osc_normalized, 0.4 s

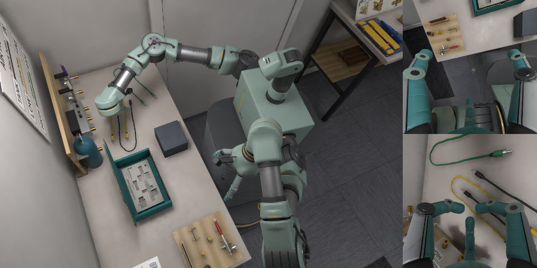R 590 -286 77, -3 -55 -84, 4 83 -55, 23, tips 0 -19 133, 17 10 132, -17 10 132. L 247 229 332, 17 1 -99, 44 -90 7, 142, tips 0 82 147, 71 -41 147, -71 -41 147. Base. Camera 474 484 1166, -17 -44 -88, -96 26 6

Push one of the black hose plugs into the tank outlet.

[0.007, -0.076, -0.113, 0.000, 0.000, 0.000, 0.68, 0.000, 0.000, 0.000, 0.000, 0.000, 0.000, 0.000, 0.000, 0.000, -0.002, -0.003, 0.001, 0.000, 0.000, 0.000, -1.00, 0.000, 0.000, 0.000, 0.000, 0.000, 0.000, 0.000, 0.000, 0.000, 0.000, 0.000, 0.000]
